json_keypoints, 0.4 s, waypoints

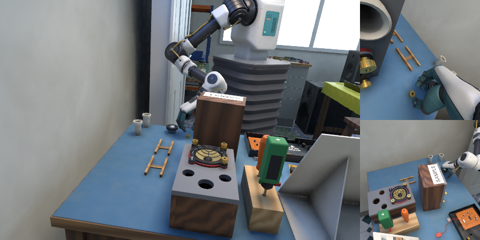R 163 -465 48, 1 0 -100, -18 -98 0, 26, tips 15 26 124, 24 67 125, 6 67 125, -10 40 66, -21 39 60. Base. Camera 986 -962 456, -82 45 -36, 46 89 7
{"arm": {"points": [162.1, -465.2, 168.0, 167.3, -443.0, 48.0, 158.9, -487.9, 48.1], "thumb": [15.2, 26.4, 124.0], "index": [23.7, 67.0, 125.2], "middle": [6.0, 67.1, 125.3], "ring": [-10.1, 39.9, 65.9], "little": [-21.1, 38.9, 59.6]}, "base": [0.0, 0.0, 0.000]}

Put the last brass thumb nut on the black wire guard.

{"arm": {"points": [165.0, -464.9, 138.8, 169.2, -441.7, 18.9, 161.0, -486.8, 18.7], "thumb": [15.1, 26.7, 124.1], "index": [23.7, 66.6, 125.1], "middle": [6.1, 66.5, 125.3], "ring": [-10.2, 39.9, 65.7], "little": [-20.8, 38.9, 59.6]}, "base": [0.1, 0.1, 0.000]}
